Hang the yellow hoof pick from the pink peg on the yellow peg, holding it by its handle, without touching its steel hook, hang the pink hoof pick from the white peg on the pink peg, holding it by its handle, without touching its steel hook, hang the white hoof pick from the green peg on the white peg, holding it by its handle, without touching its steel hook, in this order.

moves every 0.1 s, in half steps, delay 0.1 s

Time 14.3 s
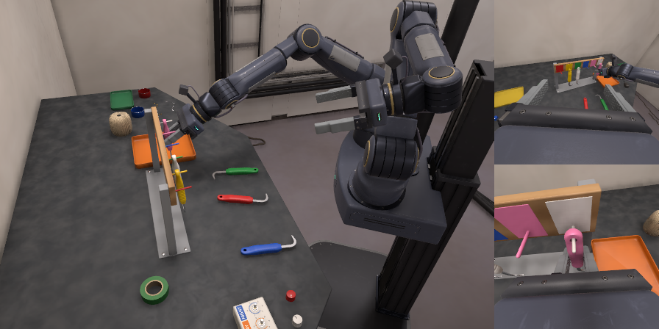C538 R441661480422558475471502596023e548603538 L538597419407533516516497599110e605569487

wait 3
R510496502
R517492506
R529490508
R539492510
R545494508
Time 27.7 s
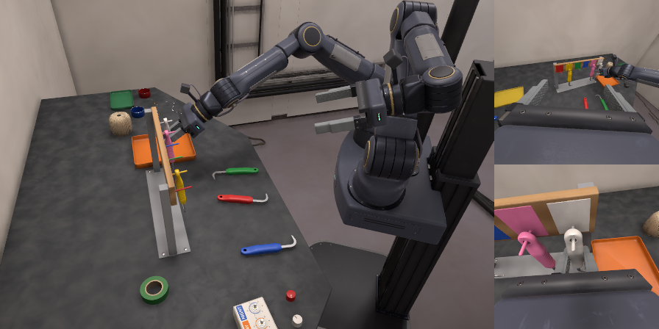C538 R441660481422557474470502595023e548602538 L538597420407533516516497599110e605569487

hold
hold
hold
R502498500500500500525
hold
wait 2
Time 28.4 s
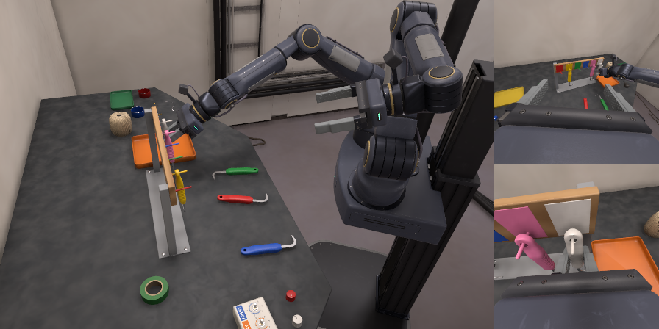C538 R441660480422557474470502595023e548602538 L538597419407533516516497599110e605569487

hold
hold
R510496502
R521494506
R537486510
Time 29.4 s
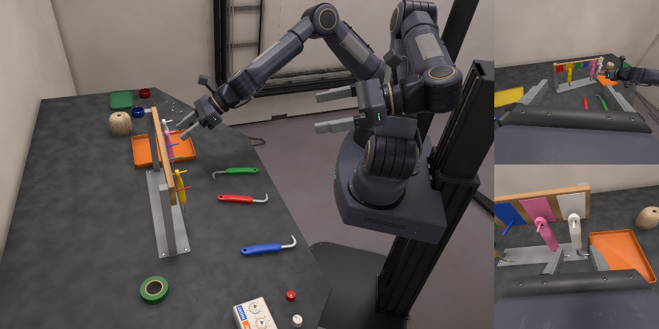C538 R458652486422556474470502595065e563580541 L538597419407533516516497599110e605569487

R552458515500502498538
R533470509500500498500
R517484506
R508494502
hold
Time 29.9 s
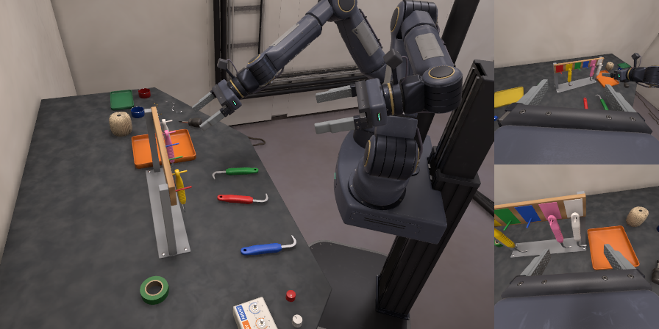C538 R468644489422557474470503595110e570574545 L538597420407533516516497599110e605569487

hold
hold
hold
hold
hold
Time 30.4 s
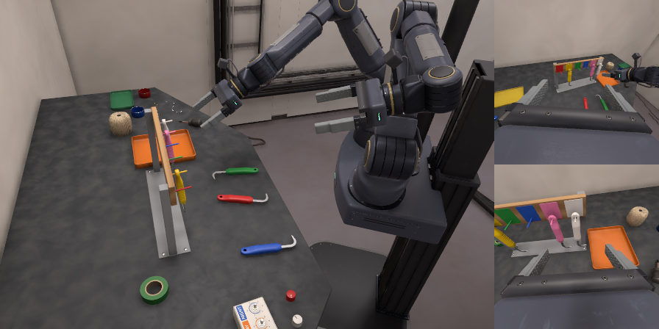C538 R468644489422557474470503595110e570574545 L538597420407533516516497599110e605569487

hold
hold
hold
hold
hold
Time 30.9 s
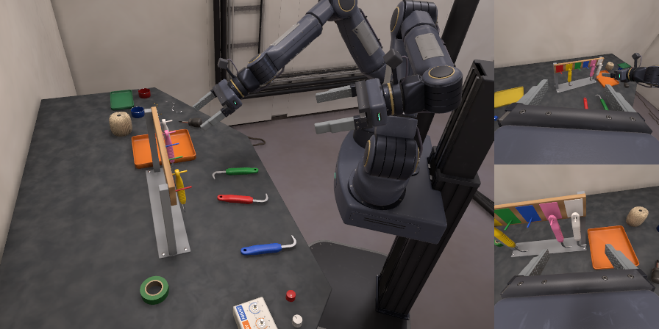C538 R468644489422557474470503595110e570574545 L538597420407533516516497599110e605569487

done
